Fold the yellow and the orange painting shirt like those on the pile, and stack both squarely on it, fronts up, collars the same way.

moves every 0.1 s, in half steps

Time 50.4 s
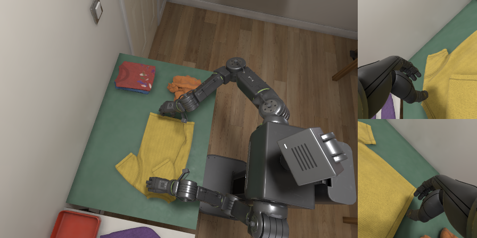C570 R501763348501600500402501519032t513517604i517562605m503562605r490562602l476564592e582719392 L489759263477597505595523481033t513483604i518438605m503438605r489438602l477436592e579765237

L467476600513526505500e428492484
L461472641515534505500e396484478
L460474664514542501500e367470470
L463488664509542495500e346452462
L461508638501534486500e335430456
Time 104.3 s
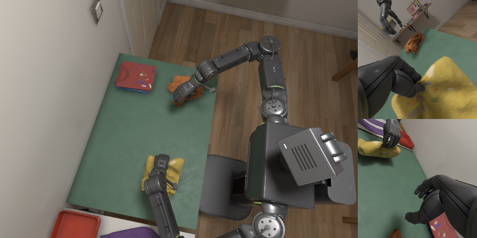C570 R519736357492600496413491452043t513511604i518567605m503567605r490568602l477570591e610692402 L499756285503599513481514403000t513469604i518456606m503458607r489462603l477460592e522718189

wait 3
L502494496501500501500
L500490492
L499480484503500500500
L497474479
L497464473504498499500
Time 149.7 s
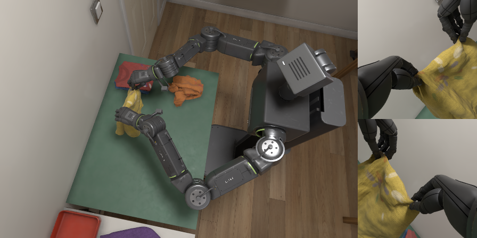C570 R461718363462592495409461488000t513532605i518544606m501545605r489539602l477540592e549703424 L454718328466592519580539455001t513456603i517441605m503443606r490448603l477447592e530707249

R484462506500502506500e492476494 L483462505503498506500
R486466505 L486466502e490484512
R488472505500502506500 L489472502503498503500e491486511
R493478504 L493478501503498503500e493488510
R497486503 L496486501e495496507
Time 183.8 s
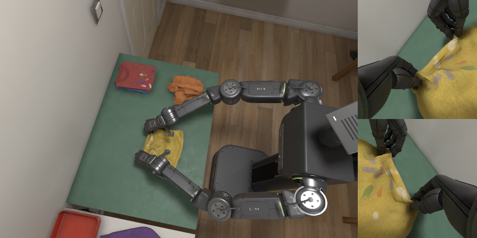C570 R479777328495600499401495485000t514532605i518544606m501545605r489539602l477540592e572712358 L472777294495600503586505449001t513455603i516441606m503443606r489449602l477448591e555723238

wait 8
Rt504534481i498480490m502492495r500502500l499502501 L503498500t504474484i501519494m501512495r500499500l500498500
Rt501514493i499498498m502503498r499510501l497510502 Lt502495496i501509497m501504497r500493500l499493501
Rt499489499i500514499m501516500r499521501l499523501 Lt500522502i501498500m501495499r500491500l499487501
Rt499480499i500519499m501515500r500526501l501524499 L503498500t500526502i500493500m500492500r500488500l499487500
Rt499475500i500518498m502516500r500517499 Lt499530500i500491500m500490500r500490500l501491499
Rt500485500i500512499m501510500r501509499 L503498500t499520499m500495500
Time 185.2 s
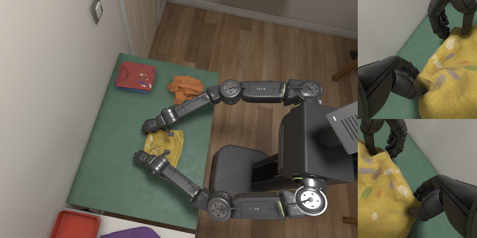C570 R479777329495600499401495485031t513517604i518562605m503561605r489563603l476564592e572712358 L472777294495600502586505449030t513479605i518436605m503436606r489437602l476434592e555723238

R504496499t500495500i500504500m501505500l501504499 Li500498500l501498500
Lt500506500
hold
L503496500
R503496500t500501500 L501496501t500500501
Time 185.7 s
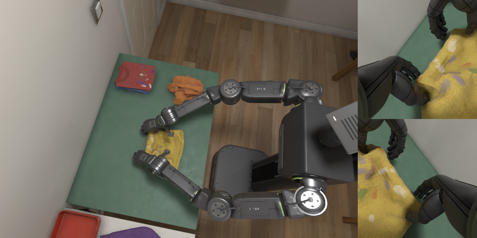C570 R479777328495600499401495485041t513512604i518566605m504566605r489566602l477568591e572712358 L472777294495600502586505449044t513490604i518434605m503434605r489434602l477432592e555723238

L500496500t500499500
R503494500 L500496500t500498500
R503494500 L500494500t500498500
R501494501 Lt500498500
R504494502 L503492500
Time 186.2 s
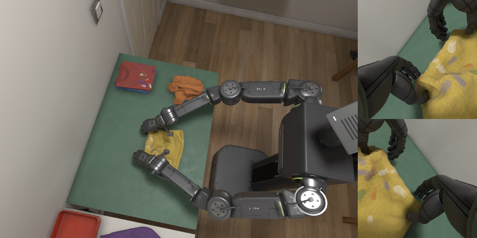C570 R478776328495600499401495485040t513513604i518566605m504566605r489566602l477568591e572712357 L472776294496600502586505449041t513488604i518434605m503434605r489434602l477432592e555722239

R504488502 L503488500
R507480502 L504480499
R508468503 L504468496
R510458505 L506456495
R511448506 L507448493
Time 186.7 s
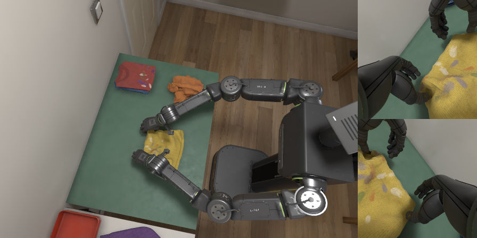C570 R479771329495600499401495485040t513513604i518566605m504566605r489566602l477568591e571710361 L472771294495600502586505449041t513487604i518434605m503434605r489434602l477432592e554721237

R511442506 L509442492
R512444508e500468530 L509446489
R514452509e502470528 L509452489e495480480
R518462511 L512462486500502500500e495482477
R524474511500498500500 L518472484
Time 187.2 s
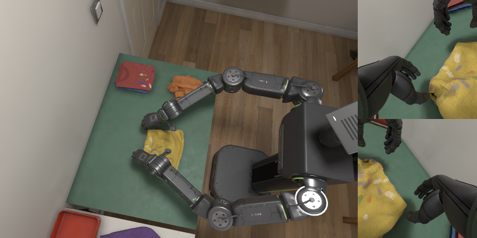C570 R481761331495600499401495485040t513513604i518566605m504566605r489566602l477568591e572703368 L473761291495600502585505448041t513487604i517434605m503434605r489434602l477432592e554717231

R533480516500496500500 L528482477500504500500
R547486519500492500500 L538486471500506500500
R560486524500490500500 L547488465500510500500
R572488526499488499500 L556488460500512500500
R579488528499486499500 L563488456501514499500
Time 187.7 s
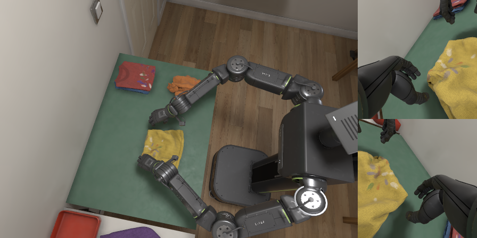C570 R492758335495600499402495479040t513513604i518566605m504566605r489566602l477568591e577701381 L482758284495600503582506443041t513487604i518434605m503434605r489434602l477432592e557718219

R584490529499484499500 L570490452500516497500
R588490531500484500500e548484573 L572490451500516497500
R588490531500484500500e555488572 L574492451499516499500
R586492529499484499500e554488565 L570492452500516500500
R582494528499484499500e553490557 L567492455500516500500
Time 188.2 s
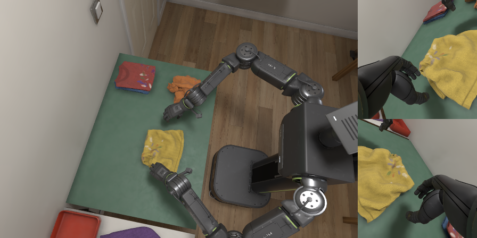C570 R509756341494600498406494468040t513513604i518566605m504566605r489566602l477568591e588699398 L496756274495600503575506435041t513487604i518434605m503434605r489434602l477432592e565718203

R575496526500486497500e552494550 L563494459501516499500
R567496523500486497500e546496542 L554496464500514497500
R552496518e537498531 L544496471500510497500
R539498513500492500500e525494521 L532498479500506500500
R525498507e512494510 L520498487500504500500
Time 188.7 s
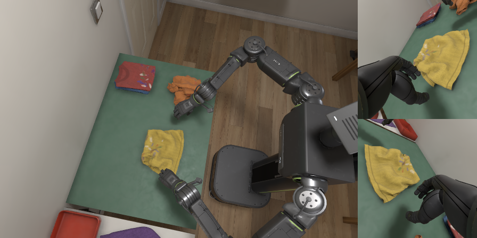C570 R521756345495600498408494460040t513513604i518566605m504566605r489566602l477568591e598697406 L506756267496600504570506429041t513487604i517434605m503434605r489434602l477432592e572715192

Re508498506
hold
hold
R501500501
L503498500
Rt500502500i500497500m500498500r500498500l500497500 Lt500497500i500503500m500503500r500502500l500502500
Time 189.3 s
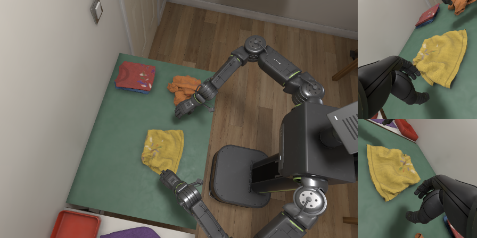C570 R522756345495600498409494460040t513513604i518566605m504566605r489566602l477568591e599697407 L507756267496600504569505428040t513487604i517434605m503434605r489434602l477432592e573715191

R501500499500496500500t500504500i500498500m500499500 L504498502500502500500t500494500m500502500
R502502496500494500500t500512499i500494500m500497500 L503500503500506500500t500498500i500502500m500502500r500502500l500501500
R502504493500488500500t500502500i500499500m499500500 L503504506500512500500t500493499i500504499m500502499l500501500
R500508489500484497500t500498500m500499500 L504508510499516499500t500501500i500501500m500501500
R499510484500478497500 L507512513499522499500
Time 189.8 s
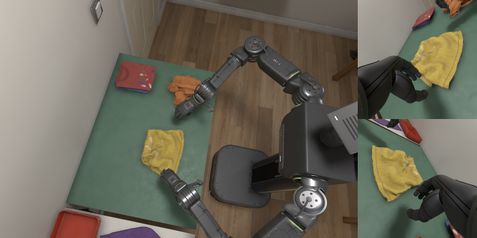C570 R522757344496600498412495453033t513518604i518563605m503564605r489564603l477565591e598697407 L507757268497600504564505423032t513482604i517438605m504437605r489436602l477434592e572715192

R498514480501472499500 L506514516499526499500i500498500
R500516479501468499500 L508516517497532500500i500499500
R498518477501466499500 L506518519497536500500
R498520474501462499500 L508520520497538500500
R497522473501460499500 L506522522499538499500
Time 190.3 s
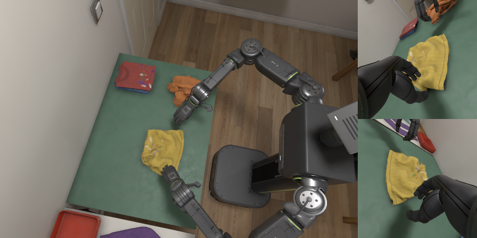C570 R521761339498600498426497433035t513516604i518563605m504563605r489564603l477565591e594698403 L508761272498600502544503410035t513484604i517437605m503437605r489436602l477434592e570716196

R497522473501458499500 L507522523499538499500
R498522474501458499500 L509522522497540500500
R498524474501460499500 L509524522497540500500
R498524474501460499500 L509524522497538500500
R500526476501462499500 L508524520499536499500
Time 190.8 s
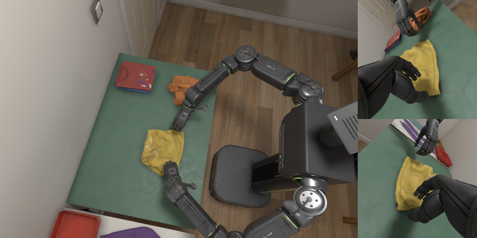C570 R520766334500600499449499414035t513516604i518563605m504563605r489564603l477565591e589703398 L509766276500600501516501401035t513484604i517437605m503437605r489436602l477434592e566719202

R500524479501464499500 L508522517497532500500
R499524482501468501500 L508522514499528501500
R499520484501472501500 L507520513500524500500
R500520489500476500500 L505522509500520500500
R500520492500480500500e484514477 L505520509500518500500
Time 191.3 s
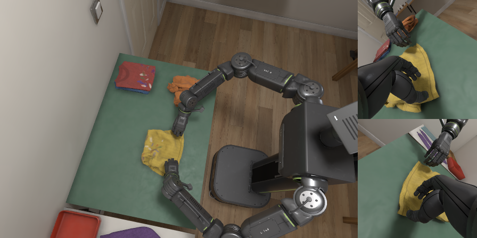C570 R520771330500600500469500405035t513516604i518563605m504563605r489564603l477565591e586708392 L510771279500600500497500400035t513484604i517437605m503437605r489436602l477434592e564722208

R502522493500480500500 L504522507500516500500
R500522492500482500500 L504520507500516500500
R500520492500482500500 L503520506500514500500
R500522494500486500500 L504520504499512501500
R502520496501488501500 L504520504499510501500
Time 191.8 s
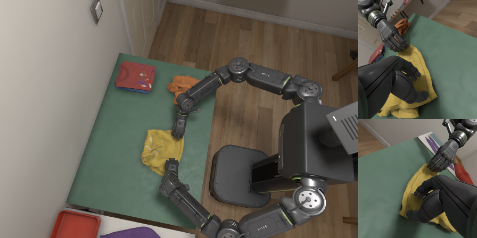C570 R519776329501600500481500402035t513516604i518563605m504563605r489564603l477565591e583711387 L511776280500600500487500401035t513484604i517437605m503437605r489436602l477434592e563724212

R503520497501492501500 L503520503e494502514
R503518497 L503520500500504500500
R503518500500498500500 L503518500
R501518501 L503518500
R501518501 L503518500
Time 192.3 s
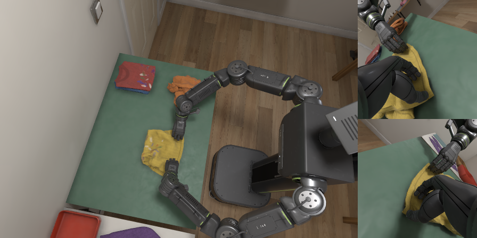C570 R519780329500600500484500401035t513516604i518563605m504563605r489564603l477565591e583714385 L511780281500600500484500401035t513484604i517437605m503437605r489436602l477434592e562725213

R503516500 L503516500
R503514500 L503514500
R503510500 L503512500
R503508500 L503508500
Lm500499500
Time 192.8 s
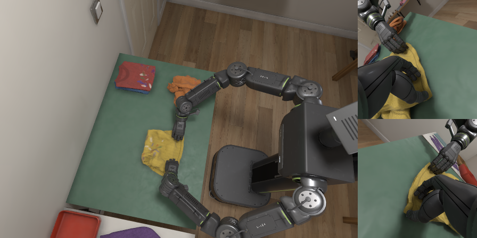C570 R519783329500600500484500401034t513516604i517563605m504563605r489564602l477565591e583716384 L511783281500600500484500401034t513484604i517437605m503438605r489436602l477434592e563726214

hold
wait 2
Rt500504500i500495500m500496500r500494500l500494500 Lt500495500i500504500m500503501r500505500l500504500
Lm500504501
Rm500496500r500494500l500494500 Li500505500r500505500l500504500
Rt500503500i500495500m500496500r500494500l500495500 L501504499t500496500i500505500m500504500r500506500l500504500
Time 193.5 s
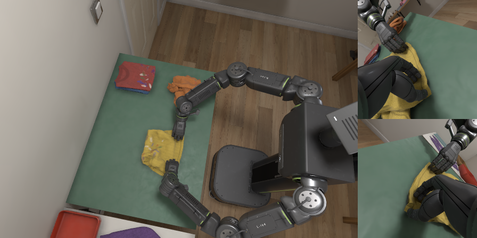C570 R519783329500600500484500401027t513519604i517559605m504559605r489558603l477559591e583716384 L511783281500600501484501401027t513480604i517441605m503441605r489441602l477439592e563726214

Rt500503500i500495500m500496500r500494500l500495500 Lt500496500i500505500m500505500r500506500l500504500
Rt500503500i500495500m500496500r500494500l500495500 Lt500496500i500505500r500506500l500505500
Rt500503500i500495500m500496500r500494499l500495500 Lt500496500i500505500m500504501r500506500l500505500
R501502501t500503500i500495500m500496500r500494499l500495500 Lt500496500i500506500m500504501r500506500l500505500
Rt500504500i500494500m500496500r500494500l500495500 Lt500495500i500506500m500505500r500506500l500505500
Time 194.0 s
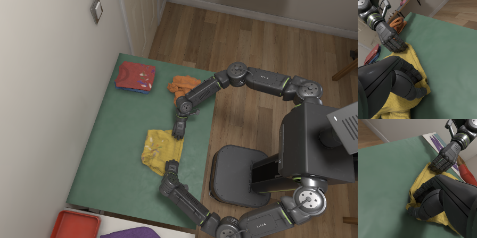C570 R519783328500600500484500401018t513523604i517554606m504554605r489549602l476551591e583716384 L511783281500600501484501401017t513476605i517446606m503446605r489450603l477446592e563726214

Ri500494499m500496500r500495500l500495500 Lt500495500i500507500m500505500r500507499l500506500
Rt500504500i500493499m500495500r500495500l500495500 Lt500494500i500508499m500506500r500507499l500506500
Rt499504500i500493499m500495500r500494500l500495500 Lt500494500i500509499r500507499l500506500
Rt499504500m500495500r500495500l501495500 Lt500494500i500509499m500506500r500506500l500506500
Rt500504500i500493499m500494499r500494500l501495500 Lt500493499i500504498m500500499r501506500l500506500
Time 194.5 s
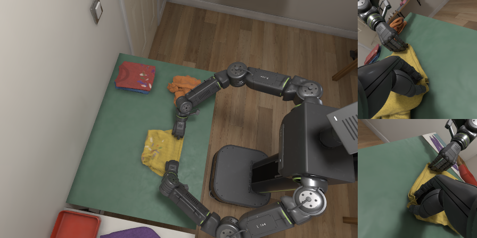C570 R519783328500600500484500401008t512528604i518549606m504549606r489542603l477544592e583716384 L511782281500600501484501401008t513472606i518452607m503450606r489457603l477455592e563726215

Rt500505500i500493499m500494499l501496500 Lt500491499i500503498m500500499r501505499l500506500
Rt500506500i500493499m500494499l500497500 Lt500491499
Rt500506500i500497499m500495500 Lt500493499i500504499r500501498l500501499
Rt500508500m500495500 Lt501489496i499509498m500503499l500498499
Rt500503499m500494499 Lt501483493i499513496m500506498
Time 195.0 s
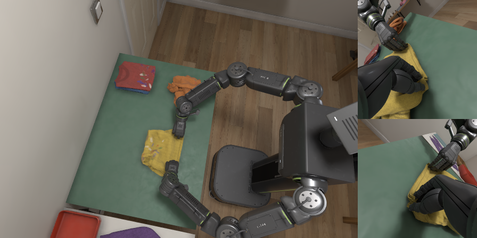C570 R519782328500600500484500401003t513530606i518548606m503545607r489539603l477540592e583716384 L511783281500600501484501401004t513467605i518451607m503449605r489457603l477458591e563726215

Rt501511497i499492498m500496498 Lt502479491i499515495m501507498r501504498
Rt501518494i499487497m500494497
Rt502524490i499484494m501493496
Lm500505498
Rt502525490m501492496
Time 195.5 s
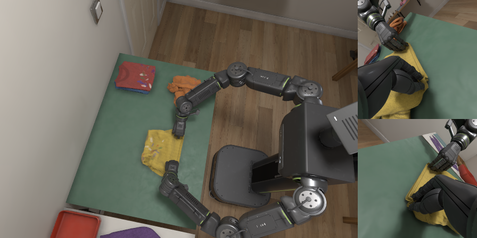C570 R519783328500600500484500401001t513530606i522543606m504545606r489539603l477540592e583716384 L511783281500600501484501401001t513466605i519453607m504451605r489458603l476457591e563726215

hold
Ri494488495
hold
hold
Ri498486494
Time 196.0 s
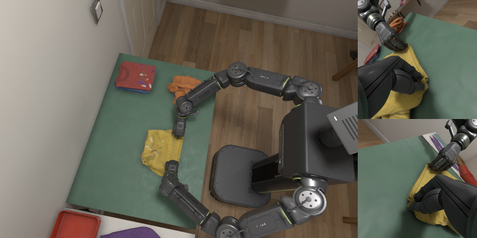C570 R519783328500600500484500401001t512531606i516545606m504545606r489539603l477540592e583716384 L511783281500600501484501401001t513466605i519453607m504451605r489458603l476457591e563726215

R501502501 L502504496
R501498501 L502500496
R501492501500502500500 L500492497
R503480503 L500482497
R503470503500504500500 L500472497
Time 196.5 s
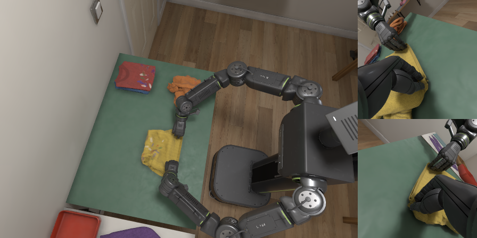C570 R519781328500600500484500401001t511531606i514545606m504545606r489538603l477540592e583715385 L511781281500600500484500401000t513465605i519453606m504451605r489460602l476457591e563726214

R503462503500506500500 L500464497l500501500
R503460503500506500500e497472511 L499460499
R503460503500506500500e501474513 L497458500500498500500
R500458503499508501500e501478513 L496456498500496500500
R498458504497510500500e500480511 L494456500503494500500
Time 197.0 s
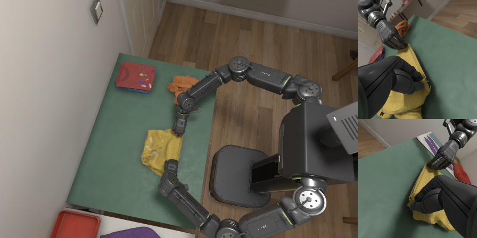C570 R519773329500600499479499402001t511531606i514546606m504545606r489538603l477540592e583710388 L510773281500600500485500401000t513465605i519453607m504451605r490461601l476458591e562723212

R496454504497512500500 L493454498503492500500
R493450504496514501500 L492450500504490499500
R491448505496516501500 L490448501504488499500
R490448504494516503500 L487448501506484500500
R488446505494516503500 L487446501506484500500
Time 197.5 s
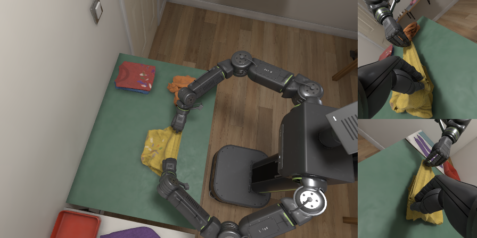C570 R517762330499600496468496405001t511532605i514546606m504545606r489538603l477540592e584705391 L507762281500600504494504400000t513465605i519453607m504451605r490461601l476458591e561720210

R488446505494516503500 L489446500508484500500
R490446507494518503500 L489446500507484499500
R491448505494518503500 L489448500506484500500e496478490
R493448504494518503500 L490448501506484500500
R493448504494516503500 L492448500506482500500
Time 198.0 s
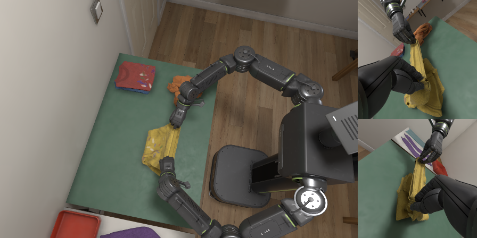C570 R514751330496600492457491410001t511532605i514545606m504545606r489538603l477540592e586701395 L504751281500600508506508401000t513465605i520453607m504451605r490461601l476458591e561716208

R493446504496518501500e502468509 L493446501506482500500
R493444504496520501500 L492444500504482502500
R493440504494520503500 L492442500504480502500
R493438504496522504500 L492440500504478502500
R493438504496522504500 L492438500507478502500
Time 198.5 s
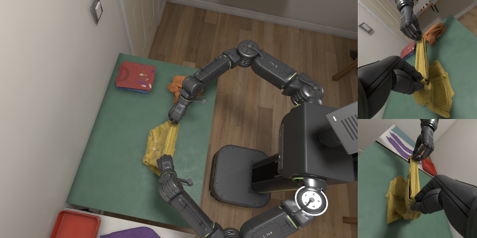C570 R512739331493599490444487418001t511532605i514545606m504545606r489538603l477540592e587694397 L502739281497599512520512403000t512465604i520453606m504450605r490461601l476458591e561711205

R494440505496522504500 L493438501507478502500
R494442505496520504500 L493440498506478503500
R494446503497520503500e504466504 L494446500504480502500e499486496
R494450503497518503500e501466501 L494450500504482502500e496478496
R497456503497516503500 L496456501504484502500
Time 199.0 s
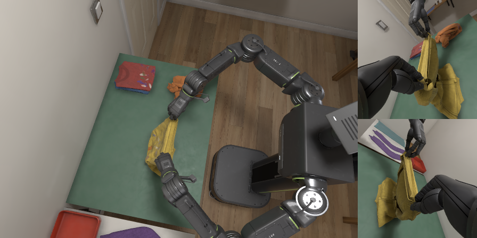C570 R510728332489599488433484427001t511532605i514545606m504545606r489538603l477540592e589687399 L500728282494599515534516407000t512464604i520453606m504450605r490461601l476458591e561708203

R497464503497514503500 L497462500503486500500
R500474503499510501500 L499474499501490501500
R500482503 L499482499501492501500
R501490501500504500500
L500494500500498500500
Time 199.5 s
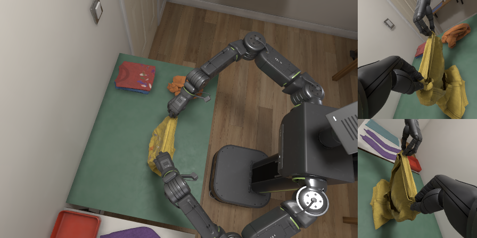C570 R509723332488598488429483432001t510532605i514545606m504545606r489538603l477540592e589684399 L499723282493598516540518410000t512464604i520453606m504450605r490461601l476458591e560705202

L503498500
hold
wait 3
R504494502499502501500 L504494499501498501500
R506488500 L506488497
R510476499497506506500 L509476498504494502500
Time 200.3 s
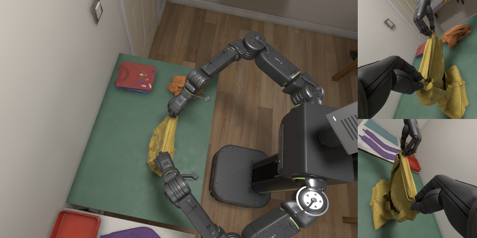C570 R509723332487598487429482432001t510532605i514545606m504545606r489538603l477540592e590683400 L499723282492598516541518410000t512464604i520453606m504450605r490461601l476458591e561705202

R513468499495508507500 L511466498506492503500
R516458499494512508500 L514458498507488505500
R518454499493514507500 L516452496508486506500
R518450499494514508500 L517450495511486506500
R517450498494514508500 L519450497511486506500
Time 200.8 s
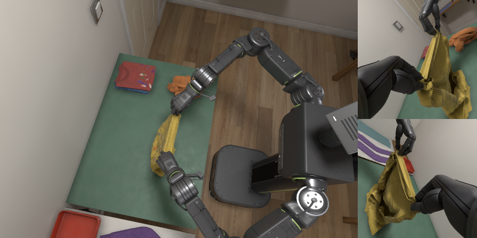C570 R512715331481597485424476439001t510532605i514545606m504545607r489538603l477540592e593680402 L502715281488597521547524415000t511464604i520453606m504450605r490461601l476458591e562703199

R516452499494512508500 L517454495510488505500
R516458499494512508500e517476509 L516456496507488505500
R513468499e511482506 L511466498507490505500
R510476499496506504500 L510474499
hold
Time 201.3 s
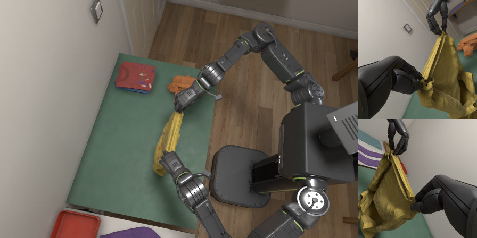C570 R514706331475595483422470446001t510532605i514545606m504545607r489538603l477540592e596676404 L504706281483595525553530421000t511463604i520453606m503450605r490461601l476458591e564701196

R504492502499502501500
hold
hold
hold
hold
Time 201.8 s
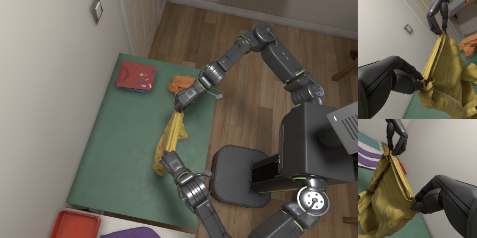C570 R514706331475595482421469447001t510532605i514545606m504545607r489538603l477540592e597676404 L504706281483595526553531421000t511463604i520453606m503450605r490461601l476458591e564700196

R503496500 L501494499
R503486500e497488497 L501486499e499486501
R503472500e497472497 L503470500e499472501
R503456500e497458497 L503456500e499458501
R503442500e497450497 L503442500e497450503
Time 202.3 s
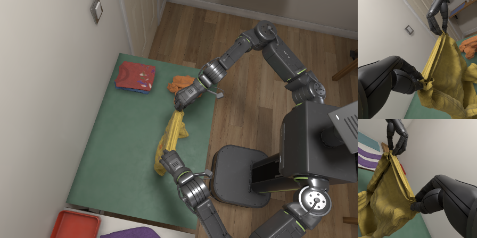C570 R514702331475595482421469447001t510532605i514545606m504545607r489538603l477540592e597672404 L504702281483595526553531421000t511463604i520453606m503450605r490461601l476458591e564696196

R503438500e497448497 L503438500e496448504
R503444500e497450497 L503444500e497450503
R503452500e499454499 L503452500e499454501
R504456502e497458500 L501456499e499458501
R504452502e497454500 L501452499e499454501
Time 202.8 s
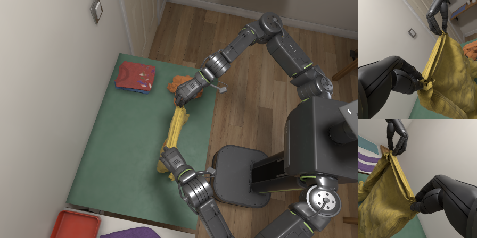C570 R514690331475595482421469447001t510532605i514545606m504545607r489538603l477540592e597661404 L504691281483595526553531421000t511463604i520453606m503450605r490461601l476458591e564686196

R504446502e497450500 L503446500e499450501
R503442500e497446497 L503442500e499446501
R503448500e497450497 L504446499e499450501
R503452500e497454497 L504452499e499454501
R501456501e497458500 L503456500e499458501
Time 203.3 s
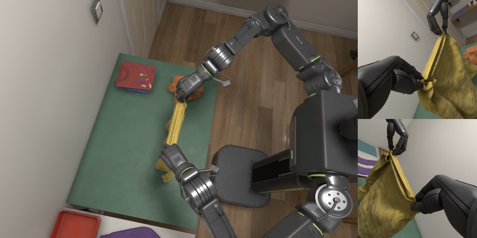C570 R514680331475595482421469447001t510532605i514545606m504545607r489538603l477540592e597651404 L504680281483595526553531421000t511463604i520453606m503450605r490461601l476458591e564675196

R501452501e497454500 L503454500e500454503
R503454503e497450500 L503452500e500452500
R504460502e497454500 L503460500e501454499
R506474500e496470498 L503474500
hold
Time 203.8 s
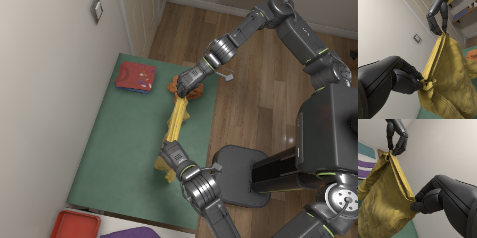C570 R514671331475595482421469447001t510532605i514545606m504545607r489538603l477540592e597641404 L504671281483595526553531421000t511463604i520453606m503450605r490461601l476458591e564666196

L501494499
hold
hold
hold
hold
hold
